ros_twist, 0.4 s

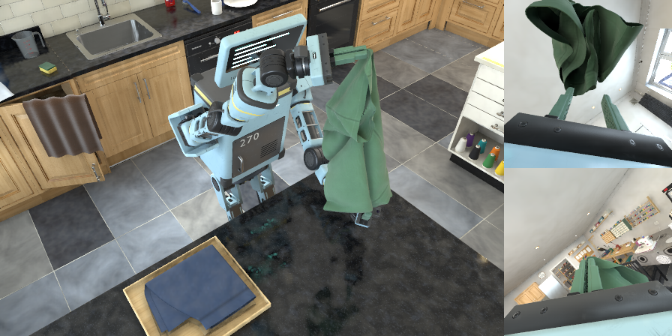R 588 -56 1748, 63 75 20, 73 -48 -49, 3. L 653 24 1216, 37 -37 85, 46 -72 -51, 52. Base. Camera 1164 -764 2229, -60 40 -69, 59 81 -4

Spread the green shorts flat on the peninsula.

right_twist: {linear: {x: 0.000, y: 0.000, z: 0.000}, angular: {x: 0.00, y: 0.00, z: 0.00}}
right_gripper: {position: 0.001}
left_twist: {linear: {x: 0.034, y: -0.033, z: 0.044}, angular: {x: 0.00, y: 0.00, z: 0.00}}
left_gripper: {position: 0.052}
cmd_vel: {linear: {x: 0.000, y: 0.000}, angular: {z: 0.000}}
